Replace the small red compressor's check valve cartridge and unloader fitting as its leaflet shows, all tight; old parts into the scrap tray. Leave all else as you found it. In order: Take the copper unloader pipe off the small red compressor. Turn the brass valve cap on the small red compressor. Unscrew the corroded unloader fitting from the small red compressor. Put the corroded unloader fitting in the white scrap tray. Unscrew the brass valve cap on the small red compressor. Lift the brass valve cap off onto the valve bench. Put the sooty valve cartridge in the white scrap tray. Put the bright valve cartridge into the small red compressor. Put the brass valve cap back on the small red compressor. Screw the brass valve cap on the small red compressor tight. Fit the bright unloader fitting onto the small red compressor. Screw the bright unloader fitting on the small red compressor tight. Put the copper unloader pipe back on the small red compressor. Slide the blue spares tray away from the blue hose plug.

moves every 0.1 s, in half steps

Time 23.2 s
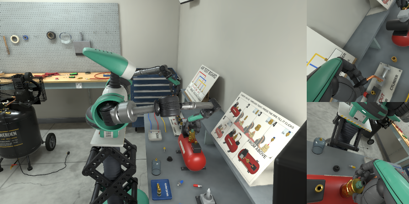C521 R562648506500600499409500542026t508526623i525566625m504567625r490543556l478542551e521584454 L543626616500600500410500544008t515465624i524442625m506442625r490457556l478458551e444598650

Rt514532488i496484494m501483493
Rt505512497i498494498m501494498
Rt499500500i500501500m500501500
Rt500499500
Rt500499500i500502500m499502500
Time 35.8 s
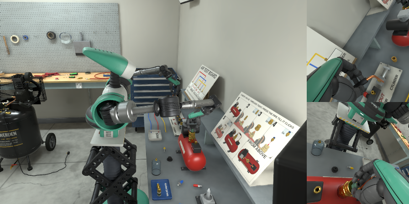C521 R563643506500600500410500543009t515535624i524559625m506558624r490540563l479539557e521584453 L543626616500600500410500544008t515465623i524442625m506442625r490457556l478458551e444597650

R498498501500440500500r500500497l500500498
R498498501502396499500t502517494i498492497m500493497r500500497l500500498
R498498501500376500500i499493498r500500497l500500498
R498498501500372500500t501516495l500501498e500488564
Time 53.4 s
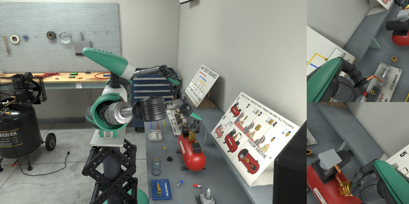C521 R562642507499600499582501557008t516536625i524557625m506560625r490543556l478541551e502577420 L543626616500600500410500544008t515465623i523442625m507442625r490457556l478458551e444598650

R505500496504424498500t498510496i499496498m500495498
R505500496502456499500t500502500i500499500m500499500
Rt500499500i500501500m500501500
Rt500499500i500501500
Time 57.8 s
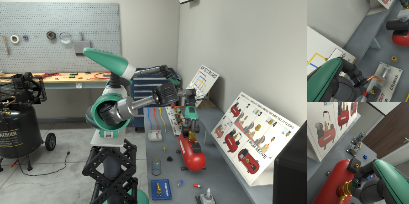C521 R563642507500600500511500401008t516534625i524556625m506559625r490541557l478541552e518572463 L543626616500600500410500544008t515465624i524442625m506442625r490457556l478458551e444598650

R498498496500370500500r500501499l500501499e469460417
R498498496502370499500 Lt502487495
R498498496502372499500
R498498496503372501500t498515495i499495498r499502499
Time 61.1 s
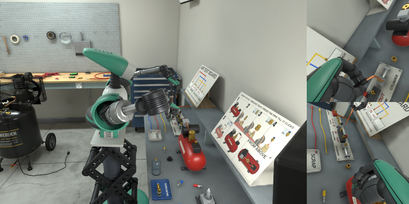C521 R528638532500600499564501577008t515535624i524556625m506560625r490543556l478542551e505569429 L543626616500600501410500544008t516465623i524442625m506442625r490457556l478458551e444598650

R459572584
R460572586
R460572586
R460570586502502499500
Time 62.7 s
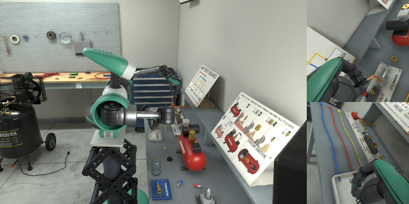C521 R503683581503600503566496575008t515535624i524556625m507560625r490543556l478542551e520611487 L543626616500600500410500544008t516465623i524442625m506442625r490457556l478458551e444598650

hold
hold
hold
R501512502e497524497
R504526505501502502500e492548493
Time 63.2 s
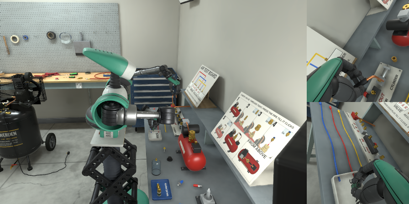C521 R503683581503600503566496575008t515535624i524556625m507560625r490543556l478542551e520612486 L543626616500600500410500544008t516465623i524442625m506442625r490457556l478458551e444598650

R505536506502502504500e488562488
R505534506502500504500e488558488
R502528504e489546490
R500520500t501511497i499497499m499492497e490534493
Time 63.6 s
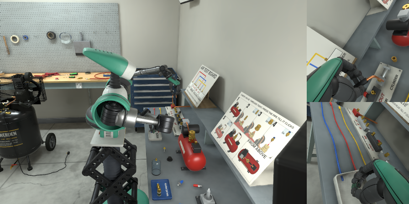C521 R504691582501600503566497575008t515535624i524556625m507560625r490543556l478542551e518623484 L543626616500600500410500544008t516465623i524442625m506442625r490457556l478458551e444598650

R500508500t500504499i500499500m500497499e492524493
Rt500499500i500501500m500501500e495520494
Rt500499500i500501500m500501500
Rt500498500i500502500m500502500
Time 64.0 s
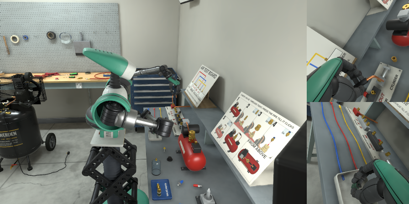C521 R504692582501600503566497575011t515533625i524557625m507561626r490543556l478542551e517627483 L543626616500600500410500544008t516465623i524442625m506442625r490457556l478458551e444598650

Rt500498500i500503500m500502500
Rt500495500i500507500m500505500r500499501l500499501
Rt500493500i500509500m500506500r500499502l500500503
Rm499505499r500498506l500499504
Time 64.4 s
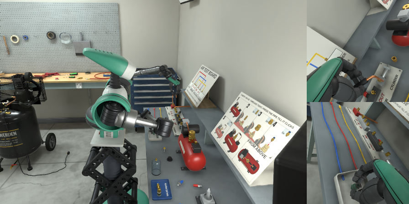C521 R504692582501600503566497575022t515528625i524564625m507566626r490542557l478541552e517627483 L543626616500600500410500544008t516465623i524442625m506442625r490457556l478458551e444598650

Rr500499504l501497504
Ri499502500r501497504l501498505
Rr500498503
Rr500499503
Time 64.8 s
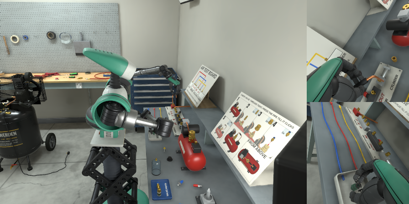C521 R504692582501600503566497575028t515525625i524568625m506569625r490539563l478539558e517627483 L543626616500600500410500544008t516465623i524442625m506442625r490457556l478458551e444598650

Rl501500502
hold
Rr500501501
Rr500501501
Rr500501501
R499494498t500494500i500505500m500505500
R501484497500502500500t500490500i500510500m500510500r500500501e499506492
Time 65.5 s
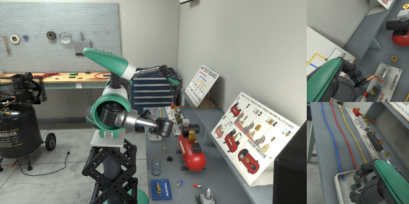C521 R504691582501600503566497575034t515522625i523571625m506571625r490540566l479539560e517628483 L543626616500600500410500544008t516465623i524442625m506442625r490457556l478458551e444598650

R507468490500510500500e495518485
R515456480498522501500e492526482
R527446468497538503500e495516485
R537438457497556503500e501502493 Lt503488496i498507498m500506497
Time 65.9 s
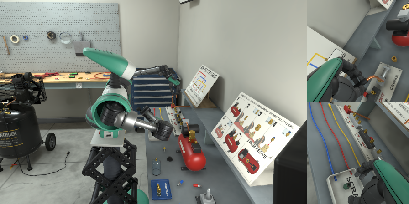C521 R507683578500600503576498565048t515516625i523578625m506578625r490540566l479539560e516631480 L543626616500600500410500544008t516465623i524442625m506442625r490457556l478458551e444598650

R542434448497572503500e508482503
R546432442496584502500e511468515
R546428442496590502500e513450525
R544424443496592500500e518430529
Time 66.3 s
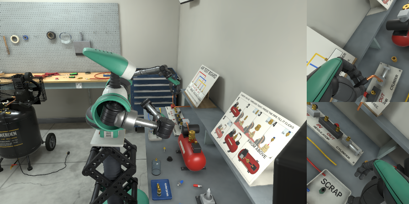C521 R515670567499600502599500516048t515515625i523578625m506579625r490540566l479539560e518625481 L543626616500600500410500544008t517465624i524442626m507443625r490457556l478458551e444598650

R543422445496592500500e520410528
R543422445496592500500e518382525
R545422444496592500500e512358517
R546420442496592500500e501352508
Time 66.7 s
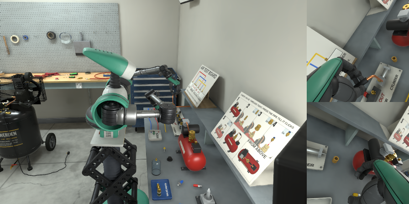C521 R524654556500600501589500454048t515515625i523578625m506579625r490540566l479539560e521604485 L543626616500600500410500544008t517465624i524442626m507443625r490457556l478458551e444598650

R544420443496592502500e490368507
R545420444498592501500e481382502 Lt501488496e501500502
R544424443498592501500e477398497
R547430439498594501500e474410496
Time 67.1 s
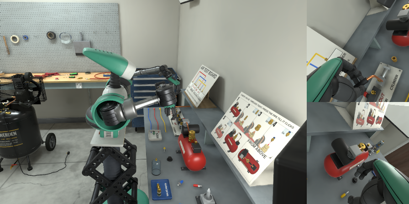C521 R533639545501600501545501410048t515515625i523578625m506579625r490540566l479539560e518580485 L543626616500600500410500544008t516465624i524442626m507443625r490457556l478458551e444598650

R550442436498594501500e476430491
R554456431498594501500e482448489
R558474425498592501500e490470483
R563484421498592501500e499486478
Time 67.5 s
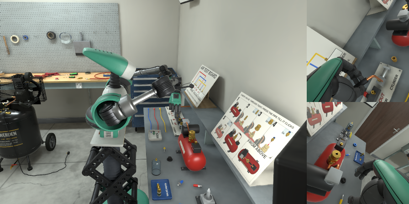C521 R543630532500600500481500402048t515515625i523578625m506579625r490540566l479539560e515569482 L543625616500600500410500544008t516465624i524442626m507442625r490457556l478458551e444598650

R562500419498590501500e509506476
R561510422498590501500e511516471
R555524427500584500500e518528468
R550532436499574498500
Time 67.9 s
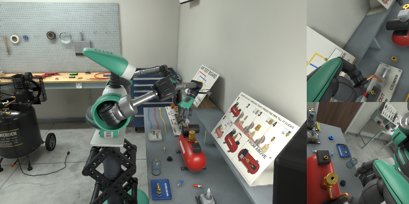C521 R555631516500600500427500431048t515515625i523578625m506579625r490540566l479539560e517571476 L543626616500600500410500544008t516465624i524442626m507442625r490457556l478458551e444598650

R538542448500556500500
R528542461500540500500 Lt500488496m499505498
R519534474500524500500
R509524487
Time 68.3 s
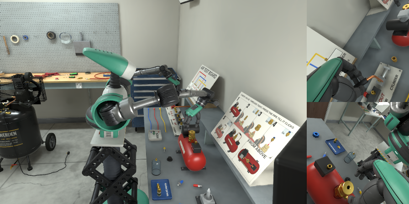C521 R562640507499600500409500458048t515515625i523578625m506579625r490540566l479539560e520578472 L543626616500600500410500544008t516465624i524442626m506442625r490457556l478458551e444598650

R505512496
hold
R500500500
hold
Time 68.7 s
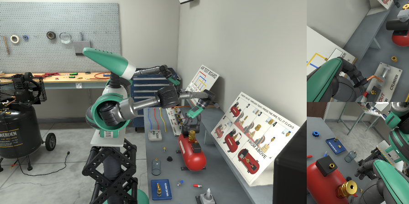C521 R562641507500600500409500458048t515515625i523578625m506579625r490540566l479539560e521579472 L543626616500600500410500544008t515465624i524442625m506442625r490457556l478458551e444598650

hold
R500506500t500502500i500498500m500498500
R498514501t500506499l500500499
R497524499t500502500
R497530499
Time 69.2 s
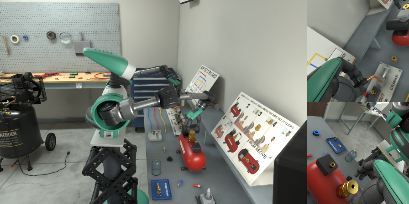C521 R562644507500600500409500458043t515519624i523577625m506577625r490540566l479539559e521580471 L543626616500600500410500544008t515465624i524442625m506442625r490457556l478458551e444598650

R499528498
R500520500t500499500
R500510500
Rl500500501
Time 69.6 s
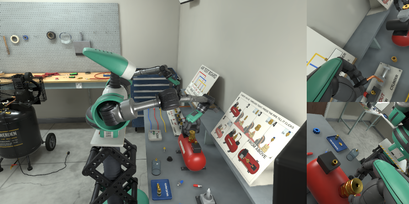C521 R562648507500600500409500458044t515518624i523576625m506577625r490540566l479539559e521583472 L543626616500600500410500544008t515465624i524442625m506442625r490457556l478458551e444598650

hold
Rt500503500i500497500m500498500
Rt500505500i500495500m500496500
Ri500495500m500496500
Rt500504500i500495500m500496500
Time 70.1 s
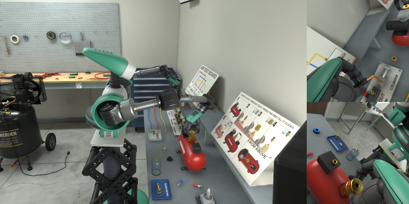C521 R562648507500600500409500458037t515521624i523572625m506573625r490540566l479539560e521583471 L543626616500600500410500544008t515465624i524442625m506442625r490457556l478458551e444598650

Rt500504500i500495500m500496500
Rt500499500i500495500m500496500
Ri501500500m500496500
Rm500496501
Ri500501500m500495500
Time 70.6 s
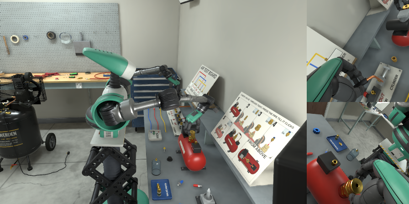C521 R562648507500600500409500458034t515520625i524570626m506568626r490540566l479539560e521582471 L543626616500600500410500544008t515465624i524442625m506442625r490457556l478458551e444598650

Rt501516497i499491498m500494498r500500498l500500498
Rt502527493i498486497m500490495r500500497l501500497
Rt502524494
Rt502527492i498486496m500488495r500500497l501501497
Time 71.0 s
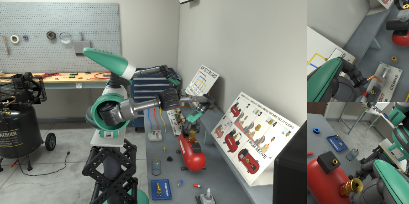C521 R562648507500600500409500458029t515524624i524568626m506567625r490540564l479539557e521583471 L543626616500600500410500544008t515465624i524442625m506442625r490457556l478458551e444598650

Rt503530490i498484495m499486494r500500497
Rt503534487i497482494m499484493r500500497l501500498
Rt504538484i497480493m499482492r500500497l500500498
Rt504537485m500483492l500500498
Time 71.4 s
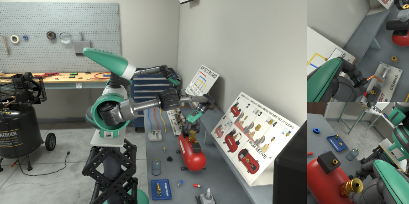C521 R562648507500600500409500458028t515525624i524568625m505567625r490540560l479540554e521583471 L543626616500600500410500544008t515465623i524442625m506442625r490457556l478458551e444598650

Rt502529490i498484495m500486495r500501497l500500498
R499498498500486500500l500501498
R499498498500464500500t503533487i497481494m500484493
R500498500500446500500t503538484i497479493m500482492r499501499l500501499
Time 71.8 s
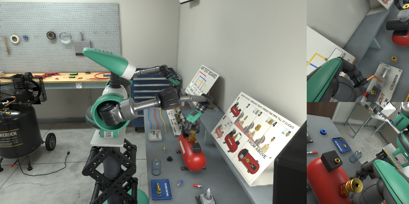C521 R562648507499600500417500445028t518524624i523568626m506566625r490541558l479541552e521582472 L543626616500600500410500544008t515465624i524442625m506442625r490457556l478458551e444598650

R500498500500438500500t502542481i497477491m500481491l500501499e492476510
R503498497499436498500t501541481r500501499
R503498497502436499500r500501499l500501499
R503498497502436499500
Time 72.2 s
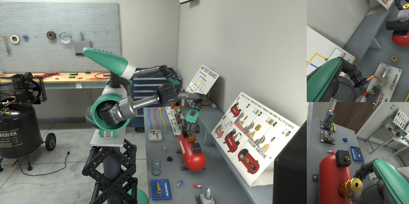C521 R562648507500600500448500415028t515524624i523568625m507566625r490542556l478542551e520577473 L543626616500600500410500544008t515465624i524442625m506442625r490457556l478458551e444598650

R504498498500436500500
R502498499500428500500
R502500499500410500500
R502500499502396499500e489472446
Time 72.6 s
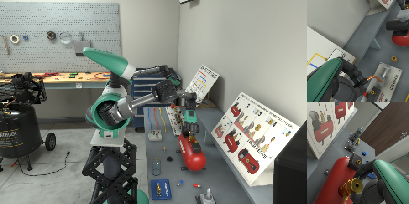C521 R562648507500600499502499400028t512524624i524567625m507567625r490542556l478542551e518571469 L543626616500600500410500544008t515465624i524442625m506442625r490457556l478458551e444598650

R502500499502390499500e492490425
R502498499503388501500
R502498499503388501500
R501500502500390500500
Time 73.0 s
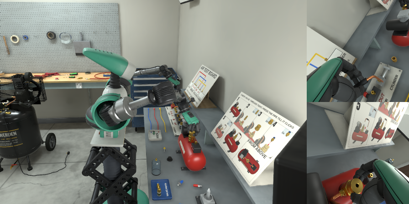C521 R563648506500600500571500430028t512524624i524567625m507567625r490542556l478542551e515568453 L543626616500600500410500544008t515465624i524442625m506442625r490457556l478458551e444598650

R501500502500390500500t508542481i497479492r500501499
R498500501503390501500
R498500501503390501500
R498500501503390501500e459520411
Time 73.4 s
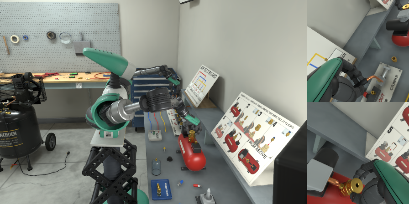C521 R563648506500600500600500500028t513524624i524567625m507567625r490543556l478542551e509569435 L543626616500600500410500544008t515465624i524442625m506442625r490457556l478458551e444598650

R498500501501392502500 Lt500488496i498507497m500504498
R498500501503398501500
R498500501503408501500
R497500503503418501500t507540483i497478493m498482492e492542468
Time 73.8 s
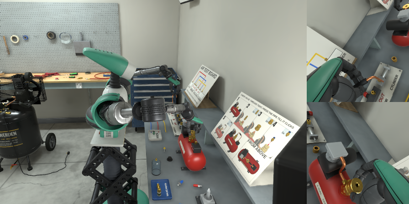C521 R563648506501600500578500563028t514525624i524568625m507567625r490543556l478542551e503574422 L543626616500600500410500544008t514465623i523442625m506442625r490457556l478458551e444598650

R499500503503440501500t503520495i499489498m499491497
R498500501t500499500i501500500m501500500
Ri500501500m501501500
R496500502498502501500t499499500i500501500m501502500
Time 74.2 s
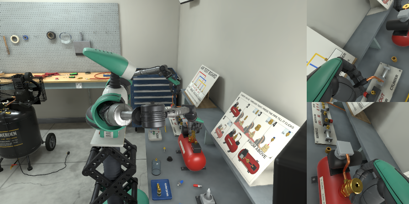C521 R563648506500600501564499577032t514522624i524569626m506568625r490543556l478542551e503579419 L543626616500600500410500544008t514465623i523442625m506442625r490457556l478458551e444598650

Rt500499500i499502500m501502500
R498500501498504501500t500498500i500503500m501503500
R499500498498522501500t501492500i500508500m500509500r500499502l500499501e501498502
R499500498498550501500t501494500i500506500m499509500r500498506l501498505e504510500
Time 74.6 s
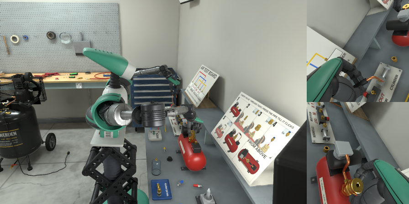C521 R563648506500600500572500570043t514517624i524575626m507575625r490542557l478541551e503579420 L543626616500600500410500544008t514465623i523442625m506442625r490457556l478458551e444598650

R500500500500572500500t501497500i500503500m499504500r500499504l500498504e512526503
R499498503500586500500t501501500r500499507l501498506
R501498502499602498500m500498500
R501498502497616499500r500499505l501500504
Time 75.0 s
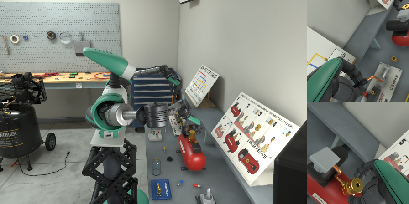C521 R562648506500600501599500514045t515516624i524576626m506577625r490540564l479539558e506580423 L543625616500600501410500544008t514465623i523442625m506442625r490457556l478458551e444598650

R501500502497626499500t500501500r500500502l500500502
R501500502497628499500
R500500500496628500500
R500498500496628502500e539502610
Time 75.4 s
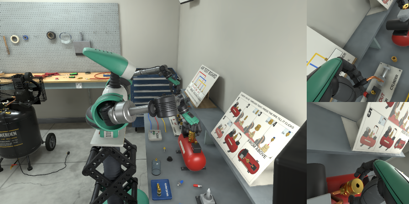C521 R563648506500600501573501432044t515517624i524576626m506576625r490540566l479539559e516579442 L543626616500600501410500544008t514465623i523442625m506442625r490457556l478458551e444598650

R498500501496628502500e527492613 Lt502488496m500505498
R498498501496628502500e515486605
R498496501498628501500
R500498500498628501500
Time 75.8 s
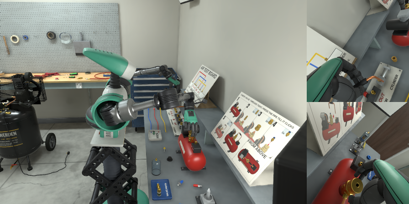C521 R562648507501600501493501400044t515517624i524576626m506576625r490540566l479539559e520578462 L543626616500600500410500544008t515465623i523442625m506442625r490457556l478458551e444598650

R500500500498628501500
R500500500498628501500e509538533
R500500500500626500500
R499500498500626500500
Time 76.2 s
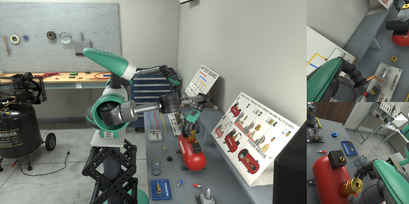C521 R562648507501600500418500442044t515517624i524576626m506576625r490540566l479539559e522586469 L543626616500600500410500544008t515465623i523442625m506442625r490457556l478458551e444598650

R499500498500626500500
R499500498500628500500t500504500i500495500m500496500
R501498497500628500500t500505500i500494500m500495500e494500419
R499498498502610499500i500494500m500495500
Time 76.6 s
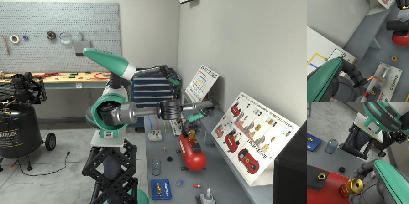C521 R563648507500600499404500526036t515521624i524571626m506572625r490540566l479539559e523590459 L543626616500600500410500544008t515465623i523442625m506442625r490457556l478458551e444598650

R499496498502564499500t500504500i500494500m500495500
Rt500504500i500494500m500495500
Rt500501500i500494500m500495500
R501500502t501505499i499496499m500498499
